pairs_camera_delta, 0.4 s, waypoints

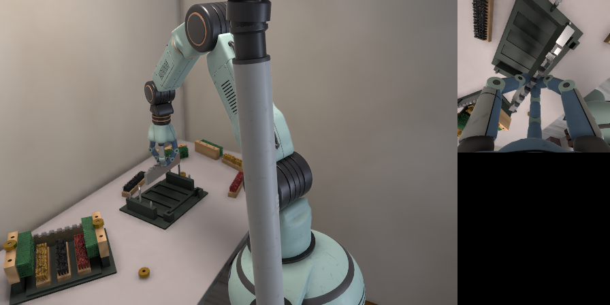R -222 35 1158, -4 89 45, 89 23 -39, 5, tips 0 -14 145, 4 7 142, -5 7 142. Base. Camera 714, 2 -90 -44

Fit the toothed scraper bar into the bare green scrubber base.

position x=+60 y=+64 z=+3 rotation rx=-0.2 ry=+1.7 rz=+0.9 grip=+24 thumb thumb_x=+0 thumb_y=+30 thumb_z=-20 index index_x=-27 index_y=-20 index_z=-28 middle middle_x=+28 middle_y=-20 middle_z=-28 | base forward=+0 left=+0 turn_left=+0.0
